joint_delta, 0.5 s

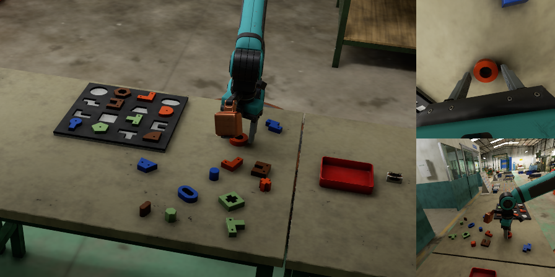R joints 2 2 109 0 68 21, 657 -26 25, 0 0 -100, 39 92 0, 68. Camera 2238 -70 1040, -84 -2 -55, -7 100 6

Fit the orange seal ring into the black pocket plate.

R500501504500494500500
